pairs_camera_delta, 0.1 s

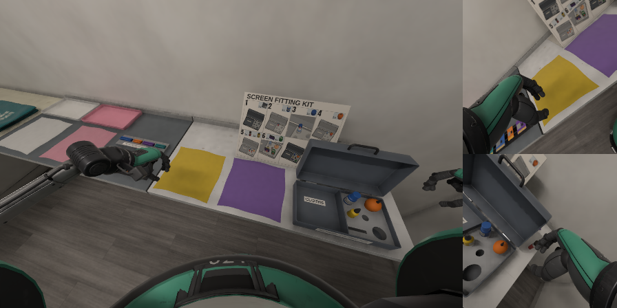R 610 121 455, -1 63 77, 0 -77 63, 34, tips 15 22 124, 24 71 126, 7 71 125, -10 40 66, -22 39 60. L -244 66 533, 1 64 76, -38 71 -59, 27, tips 16 -26 125, 24 -67 125, 7 -68 126, -10 -41 66, -21 -40 59. Base. Camera 604, 0 -64 -77

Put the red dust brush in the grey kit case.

R: position x=+15 y=-42 z=+46 rotation rx=+0.0 ry=+0.6 rz=-0.1 grip=+1 thumb thumb_x=+0 thumb_y=+0 thumb_z=+0 index index_x=+0 index_y=+0 index_z=+0 middle middle_x=+0 middle_y=+0 middle_z=+0 ring ring_x=+1 ring_y=+0 ring_z=+0 little little_x=+0 little_y=+0 little_z=+0 | L: position x=+0 y=+0 z=+0 grip=+1 thumb thumb_x=+0 thumb_y=+0 thumb_z=+0 index index_x=+0 index_y=+0 index_z=+0 middle middle_x=+0 middle_y=+0 middle_z=+0 ring ring_x=+0 ring_y=+0 ring_z=+0 little little_x=+0 little_y=+0 little_z=+0 | base forward=+0 left=+0 turn_left=+0.0
